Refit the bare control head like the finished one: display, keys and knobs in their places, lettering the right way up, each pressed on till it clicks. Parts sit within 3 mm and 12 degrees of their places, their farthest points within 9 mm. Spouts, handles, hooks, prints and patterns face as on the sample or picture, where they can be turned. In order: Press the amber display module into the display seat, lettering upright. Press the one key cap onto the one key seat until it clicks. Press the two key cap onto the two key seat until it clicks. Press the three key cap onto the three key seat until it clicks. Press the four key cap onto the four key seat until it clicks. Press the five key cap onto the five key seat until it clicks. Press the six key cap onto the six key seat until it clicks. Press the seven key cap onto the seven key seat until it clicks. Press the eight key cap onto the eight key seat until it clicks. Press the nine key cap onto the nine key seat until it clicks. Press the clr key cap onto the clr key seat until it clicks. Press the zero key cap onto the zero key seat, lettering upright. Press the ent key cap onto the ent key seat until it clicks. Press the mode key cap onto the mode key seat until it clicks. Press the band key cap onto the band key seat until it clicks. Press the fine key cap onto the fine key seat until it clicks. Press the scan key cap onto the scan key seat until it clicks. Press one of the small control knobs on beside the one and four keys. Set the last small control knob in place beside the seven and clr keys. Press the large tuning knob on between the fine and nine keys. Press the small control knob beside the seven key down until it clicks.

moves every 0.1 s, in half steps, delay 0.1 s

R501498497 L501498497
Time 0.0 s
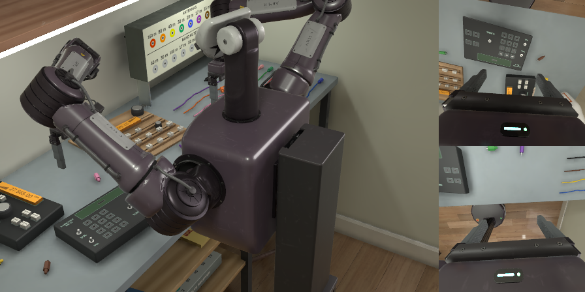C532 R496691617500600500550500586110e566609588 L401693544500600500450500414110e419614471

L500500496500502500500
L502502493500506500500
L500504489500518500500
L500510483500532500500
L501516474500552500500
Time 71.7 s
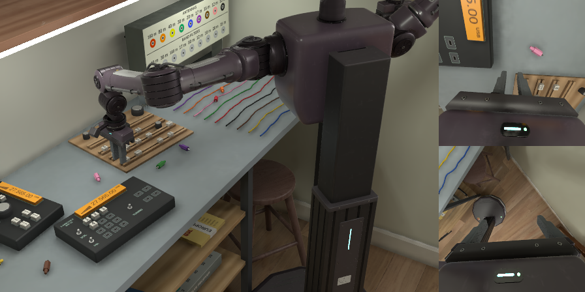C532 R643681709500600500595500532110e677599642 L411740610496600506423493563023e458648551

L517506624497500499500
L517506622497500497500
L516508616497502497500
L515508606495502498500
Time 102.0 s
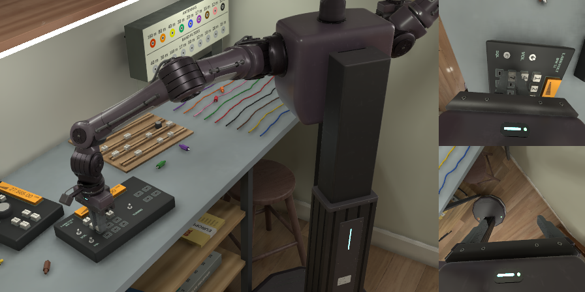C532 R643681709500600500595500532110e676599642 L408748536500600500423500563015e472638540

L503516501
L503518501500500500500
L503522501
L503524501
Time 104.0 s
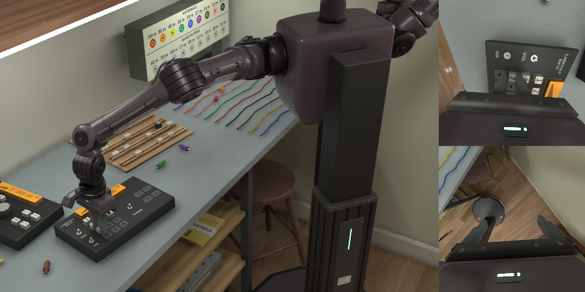C532 R643681709500600500595500532110e676599642 L409750536500600500422500563020e472639540

L502478499
L501470504500500500503
L500472517501500502500
L498480533
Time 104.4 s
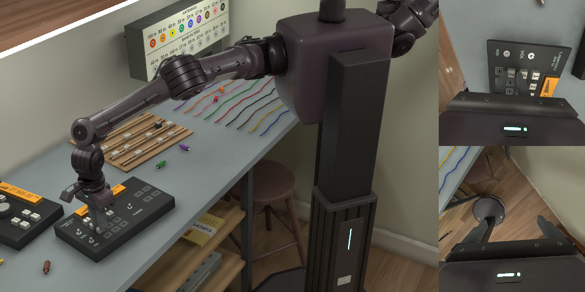C532 R643681709500600500595500532110e676599642 L408745537499600500422500563020e473637540

L492488557503500501500
L486490580503500503500e494508502
L483490601503500503500
L482490614503502503500
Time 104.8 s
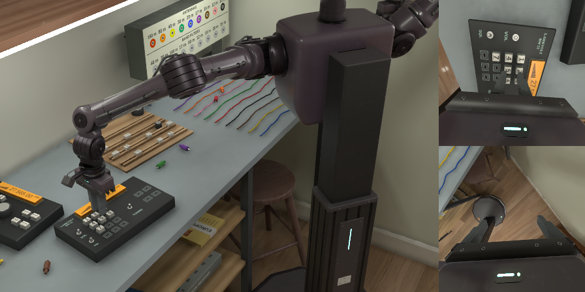C532 R643681709500600500595500532110e676599642 L406742551497600501422497563023e473636540

L482492620503502503500
L481492623
L481494625e451526540
L480496626503500501500
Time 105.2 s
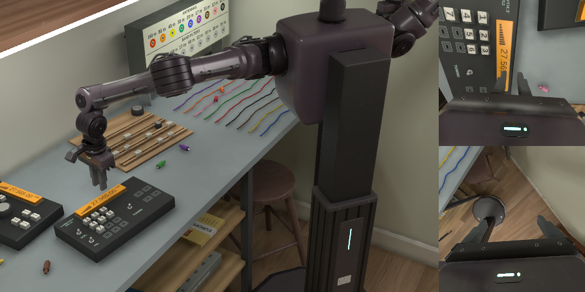C532 R643681709500600500595500532110e676599642 L402741575496600503423495563023e465638546

L479498624
L480500621500500500500
L483502622
L483502622499502498500
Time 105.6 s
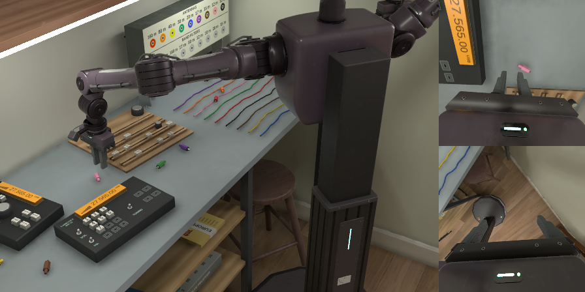C532 R642681709500600500595500532110e676599642 L397741607496600504423495563023e454644558

L482504620
L483506618497500499500
L484508609497500497500
L488508597497500497500
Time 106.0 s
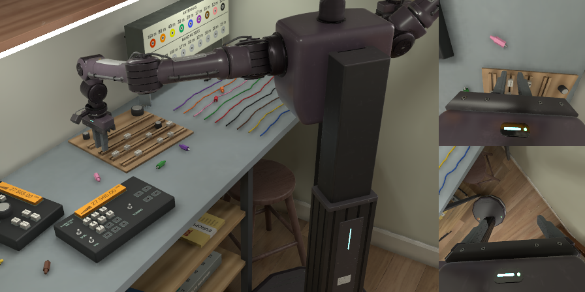C532 R642681709500600500595500532110e676599642 L392743634498600502423497564023e444652579

L492514574497500499500
L496520551
L497520527500500500500
L500516511
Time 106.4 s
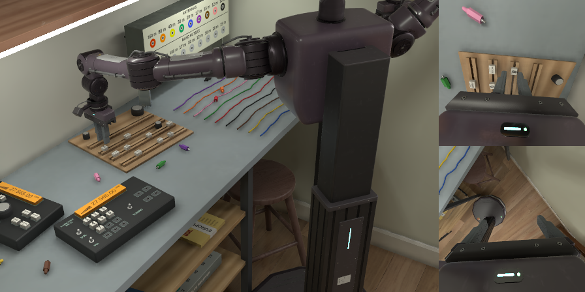C532 R642681709500600500595500532110e677599642 L391746648500600500423500564023e441659598

L501510502
hold
hold
hold
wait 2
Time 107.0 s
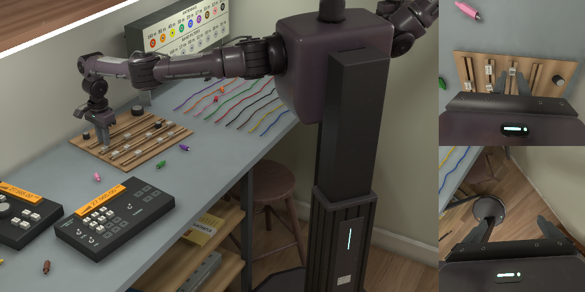C532 R643681709500600500595500532110e677599642 L390749650500600500423500564023e442660601

L503496497
hold
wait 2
L503500501
L503504501
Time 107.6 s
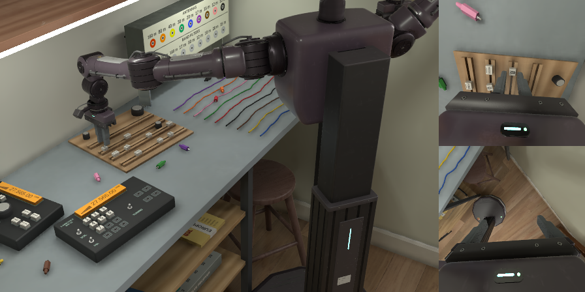C532 R643681709500600500595500532110e677599642 L390749650500600500423500564023e441660601

L502512499499502498500
L501520497e501504519
L502522499e501502515
L502516499
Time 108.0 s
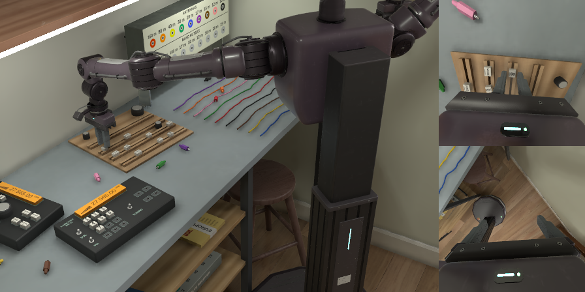C532 R643681709500600500595500532110e676599642 L390752650501600500424501564023e442661603

L504510499
hold
hold
L502498499499500503477
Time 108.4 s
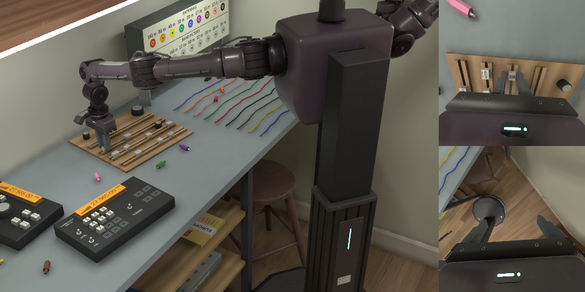C532 R643681709500600500595500532110e676600641 L390755650501600500424501564023e442661604

hold
L504498499500500500500
hold
hold
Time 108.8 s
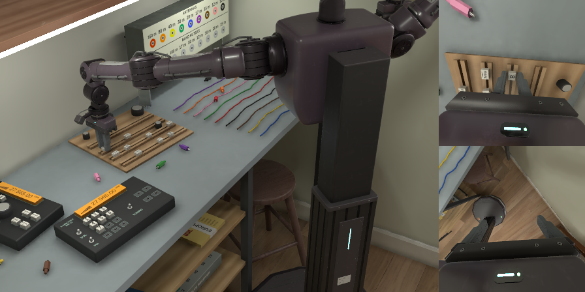C532 R643681709500600500595500532110e676600642 L390755650500600499424500564023e442662604

L501498497
hold
hold
hold
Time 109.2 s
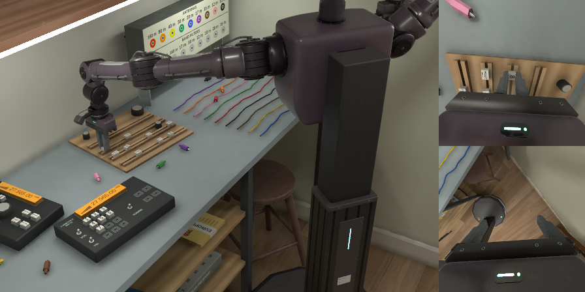C532 R643681709500600500595500532110e676600642 L390755650500600500424500564015e442662604

L504492499
L504484499
L503468497
L503454492
L507446480503500501500
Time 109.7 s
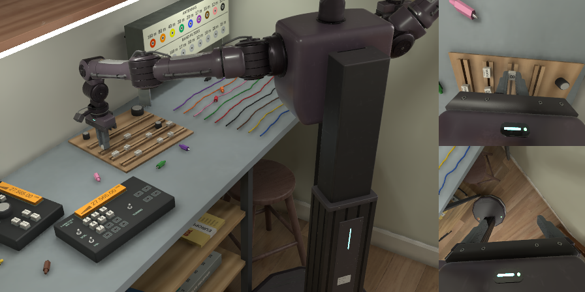C532 R642681709500600500595500532110e676600642 L390751650500600499424500564015e442660602

L510446464503500503500
L516458440506500504500
L520474417507498506500
L523482399507498506500
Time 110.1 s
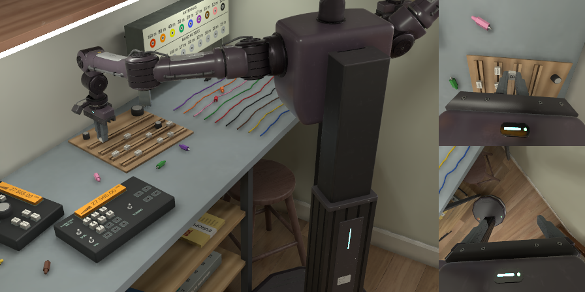C532 R643681709500600500595500532110e676600641 L392741642498600502424497564015e442655588

L525486387507500506500
L530490382506500504500
L531494379503500503500e556468406
L529494380503500501500e561474414
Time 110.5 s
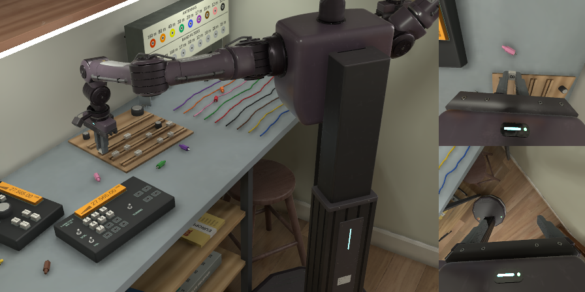C532 R643681709500600500595500532110e676600642 L397738618493600507423490563015e451646563

L528496378503500501500e561474430
L530500377500500500500e562476438
L530500377499500498500e558476450
L530502377497500497500e551478461
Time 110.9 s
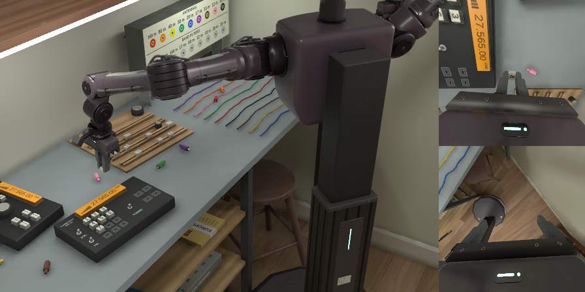C532 R643681709500600500595500532110e676599642 L403738591492599508423489563015e464641546

L530504377494500496500e549482466
L531506379494500496500
L530506382493498494500
L526506396493498494500
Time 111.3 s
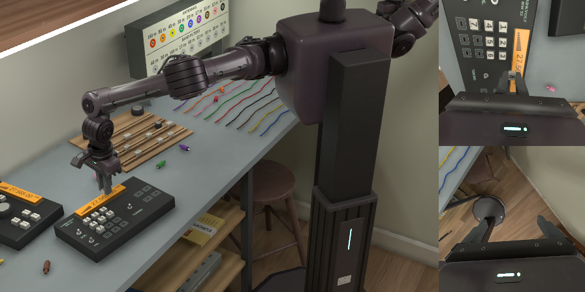C532 R643681709500600500595500532110e676599642 L409739563495600505423493564015e475636538

L521506415493500494500
L516506440
L511506462497500497500
L505508481
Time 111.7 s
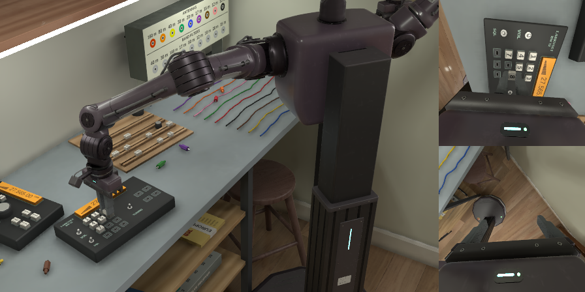C532 R643681709500600500595500532110e676599642 L413741545499600501423499563015e478634537

L502510495
L502510499
L502506499
hold
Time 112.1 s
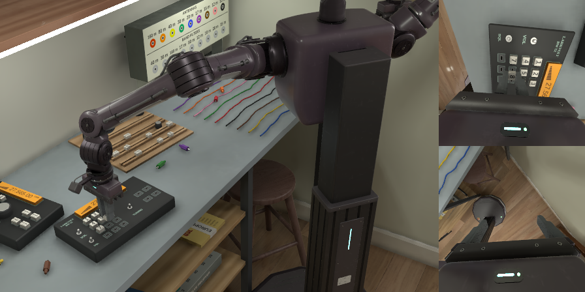C532 R643681709500600500595500532110e676599642 L414743542500600500423500563015e477634538

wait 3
L503500501
L501500502
hold
hold
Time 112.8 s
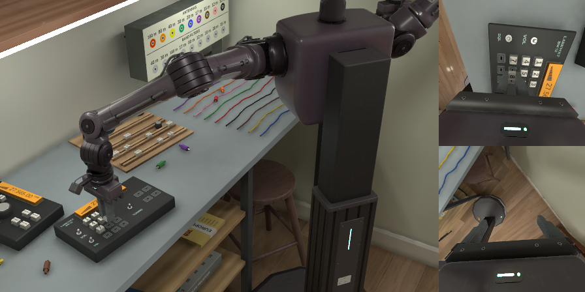C532 R643681709500600500595500532110e676599642 L414744542500600500423500563015e477635538

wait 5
L504500500
L504504500
L502510499
L500514500500498500500
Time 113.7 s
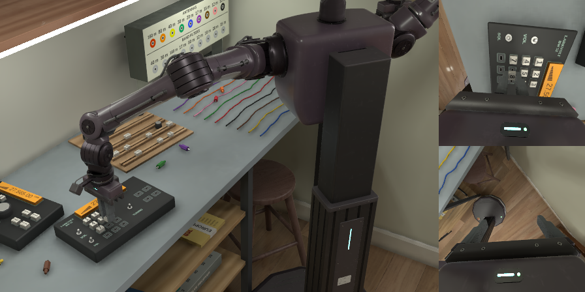C532 R643681709500600500595500532110e676599642 L414745542500600500423500563015e477635538

L502514499e496512500
L502512499e499510498
L502510499e497510499
L502514499
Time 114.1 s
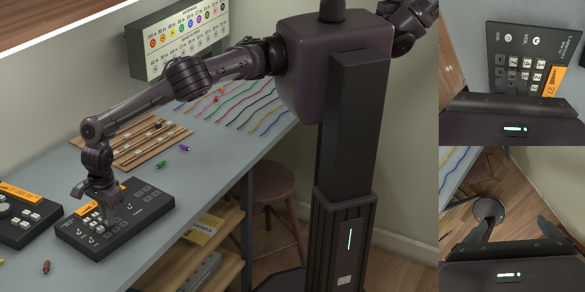C532 R643681709500600500595500532110e676599642 L414748542500600500422500563015e476637538

L504518499
L502516499
L504520499
hold
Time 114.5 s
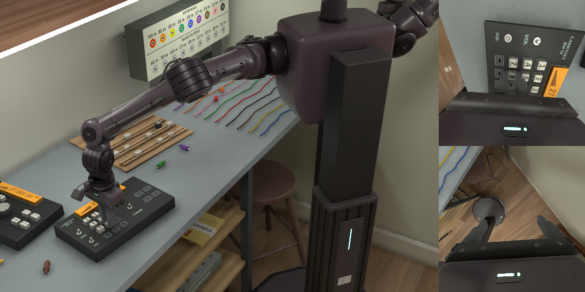C532 R643682709500600500595500532110e676599642 L414749542499600500422500563015e475638538

L504520499
hold
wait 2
L502514499
L502508499
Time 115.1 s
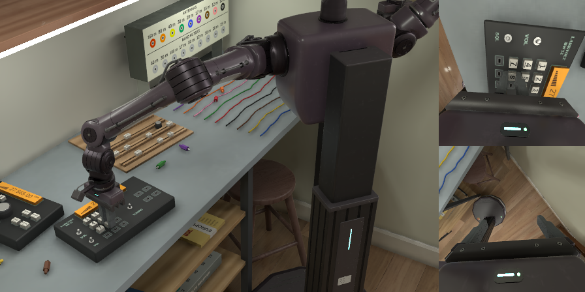C532 R643682709500600500595500532110e676599642 L414750542499600500422499563015e475639538

L502504499500500500500
L502500499500500500510
L502498499500500500505
hold
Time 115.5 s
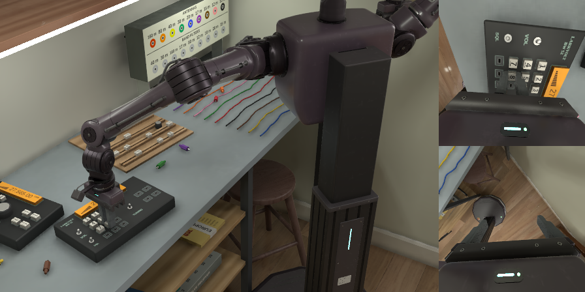C532 R643681709500600500595500532110e676599642 L414750542499600500422500563015e476638537

hold
L501498502
hold
hold
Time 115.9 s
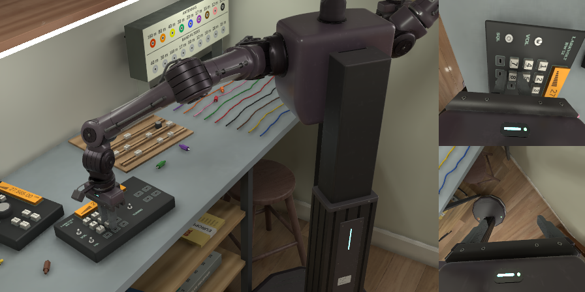C532 R643681709500600500595500532110e676599642 L414750542499600500422500562023e476638537

hold
hold
hold
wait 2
L502496499
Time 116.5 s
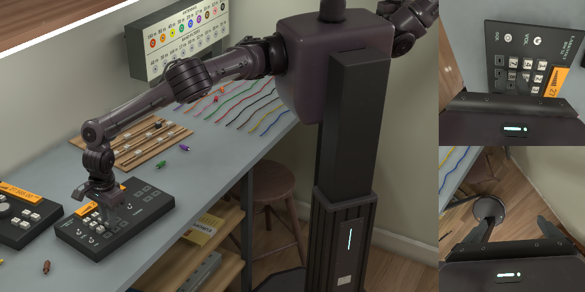C532 R643681709500600500595500532110e676599642 L414750542499600500422500563020e476638537

L502488499
L503478503
L505470509501500502503
L507472523503500501500
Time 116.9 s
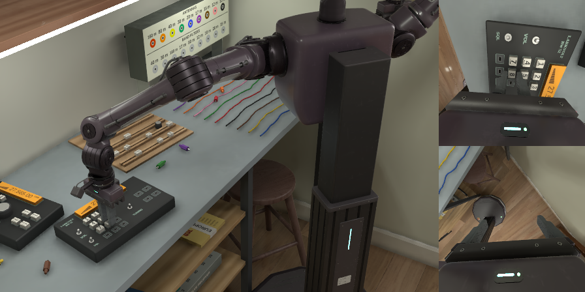C532 R642681709500600500595500532110e676599642 L414746543499600500422500563020e477637537

L511480539504500500500
L518486564506500500500
L522488586506500500500e509504495
L525490604507500502500e506514493
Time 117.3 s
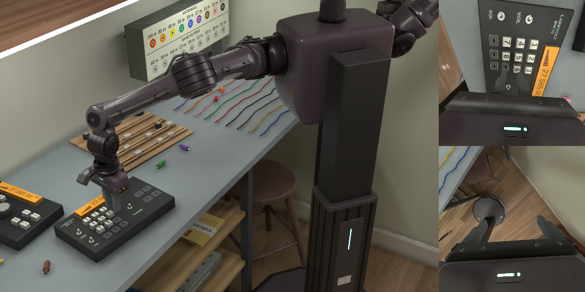C532 R643681709500600500595500532110e676599642 L416742551499600503422497563023e479634536

L528490618507500502500
L531490625506500500500
L532492629
L532494627504502500500e464524518
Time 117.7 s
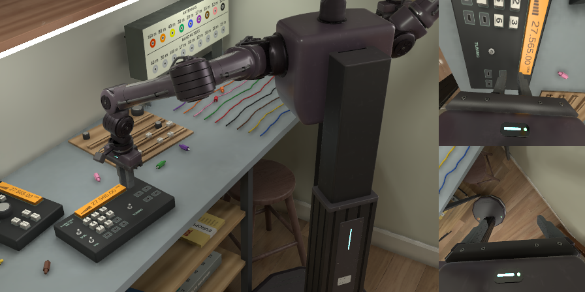C532 R643681709500600500595500532110e676599642 L423740580498600507422494562023e478637536

L533496625
L531496625
L533498625
L533502625e430530568
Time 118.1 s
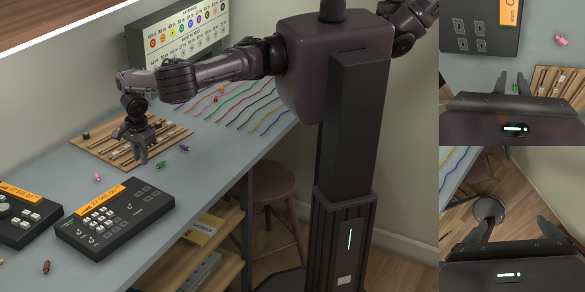C532 R643681709500600500595500532110e676599642 L429739605498600509423493563023e468641543

L531502625499500498500e426534582
L531502625497500499500e428530592
L532504623
L533508620496500500500
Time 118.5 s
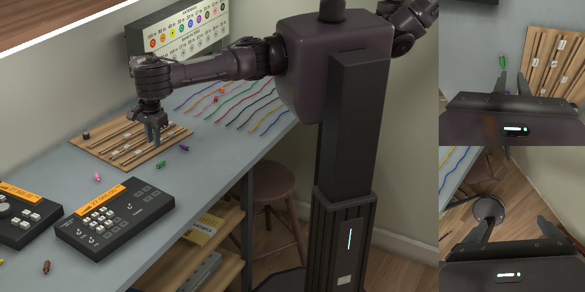C532 R643681709500600500595500532110e676599642 L437740637499600507423494563023e452648561

L532508616494502500500
L527510605494502500500
L524510591495500498500
L520516569496500500500
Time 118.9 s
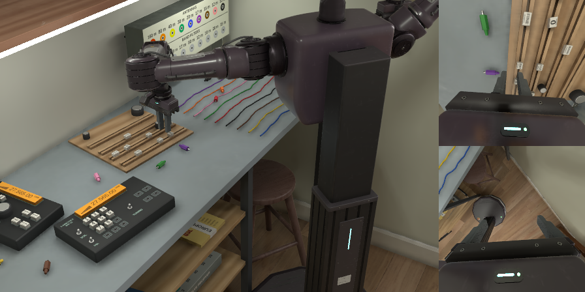C532 R643681709500600500595500532110e676600642 L443743662499600503423498564023e442655587

L515522546496500500500e497508565
L509524524e500502539
L504518511e501506519
L501512502
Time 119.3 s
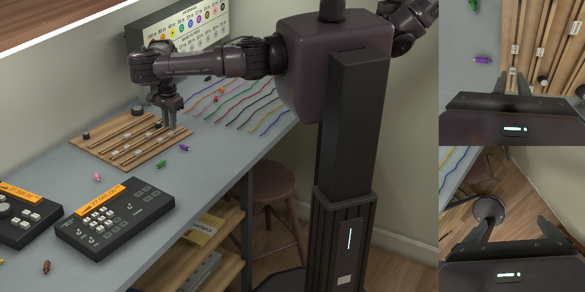C532 R643682709500600500595500532110e677600641 L446748672500600500423500563023e441657602

hold
hold
hold
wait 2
L500498496
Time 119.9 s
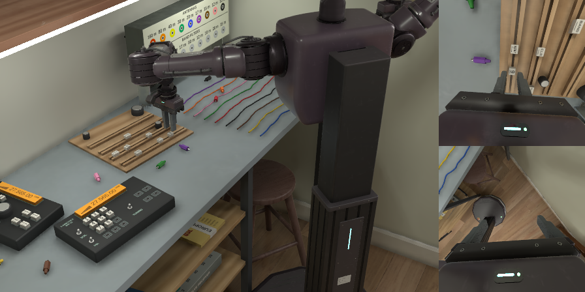C532 R643681709500600500595500532110e676600642 L446749672500600500423500564023e441658602

hold
hold
hold
L501502497
L501506497500502500500
